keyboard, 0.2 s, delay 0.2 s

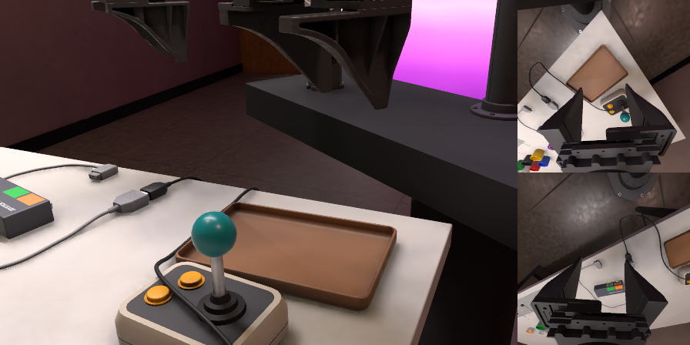R -125 97 711, -4 100 -1, 45 1 -89, 75. L 75 97 427, -1 100 -2, 46 -1 -89, 75. Camera 265, -2 38 93, 100 5 0

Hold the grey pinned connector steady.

R> a3 f3 s4 q1 x9 L> a5 f3 w2 j1 x7
